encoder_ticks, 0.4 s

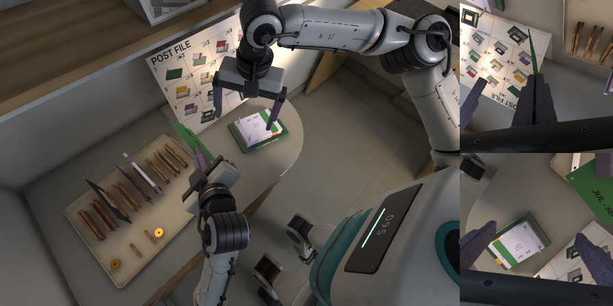R joints 121 6 -106 59 -57 96 -68, 520 -37 1047, 0 0 -100, 88 47 0, 128. L joints 40 23 -20 128 35 -91 56, 547 109 1008, 77 -40 -50, 9 84 -53, 1. Torso joints 280. Camera 329 249 1507, 28 -36 -89, -72 -69 5
3429,2118,842,2719,1396,3145,1275,128,2501,2311,1818,3508,2445,1015,2690,1,280

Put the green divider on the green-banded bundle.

3398,2011,894,2635,1368,3165,1030,128,2315,2283,2002,3514,2669,1174,2678,0,280
